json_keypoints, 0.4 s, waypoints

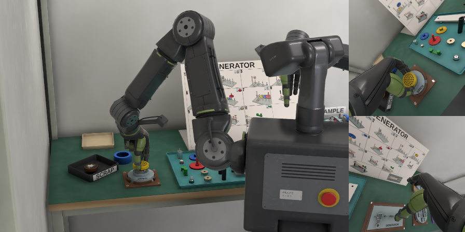R 478 46 996, 0 0 -100, 100 0 0, 96, tips 15 -12 123, 21 106 124, 4 106 125, -13 107 122, -28 104 102. L 264 469 839, 0 -1 -100, -100 0 0, 42, tips 15 -17 124, 24 -74 126, 6 -75 125, -10 -42 58, -22 -41 53. Base. Camera -1287 89 1571, 92 16 -34, 17 -98 -1
{"right": {"points": [477.9, 46.4, 1115.7, 419.7, 46.3, 995.9, 535.7, 46.3, 995.6], "thumb": [15.0, -12.0, 123.1], "index": [21.1, 105.6, 124.2], "middle": [3.9, 106.3, 125.3], "ring": [-12.5, 106.7, 121.6], "little": [-28.1, 104.4, 102.2]}, "left": {"points": [264.6, 469.8, 958.7, 233.1, 469.0, 838.8, 295.4, 469.1, 838.7], "thumb": [14.8, -17.0, 124.4], "index": [23.9, -74.0, 125.5], "middle": [5.8, -74.8, 125.4], "ring": [-10.4, -41.7, 58.4], "little": [-21.7, -40.8, 52.6]}, "base": [0.0, 0.0, 0.000]}

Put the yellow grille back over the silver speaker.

{"right": {"points": [477.3, 46.3, 1116.0, 419.1, 46.1, 996.1, 535.1, 46.2, 996.0]}, "left": {"points": [264.9, 469.4, 946.7, 240.4, 468.9, 826.9, 288.1, 469.2, 826.6], "thumb": [15.9, -23.6, 123.9], "index": [23.4, -70.2, 125.1], "middle": [5.8, -72.1, 124.9], "ring": [-9.6, -41.2, 59.0], "little": [-21.2, -40.0, 53.0]}, "base": [-0.3, 0.3, 0.000]}
